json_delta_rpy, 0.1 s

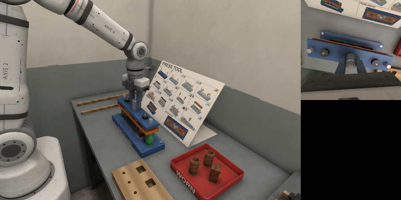R 482 47 154, 0 0 -100, 31 -95 0, 27. Base. Camera 187 -529 490, 48 76 -44, 85 -52 4

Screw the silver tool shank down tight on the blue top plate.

{"arm": {"grip": 0.34}}
